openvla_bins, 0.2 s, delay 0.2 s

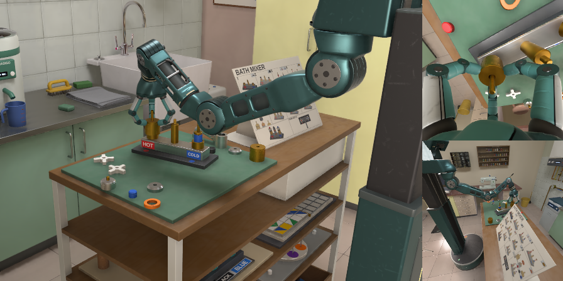R -183 -50 1440, -3 93 35, 11 35 -93, 41, tips 0 -31 137, 25 14 136, -23 13 136. Base. Camera 568, 4 -94 -35

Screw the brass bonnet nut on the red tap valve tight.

128 128 128 125 199 155 46 128 128 128 129 128 129 128 128 128 128 128 128
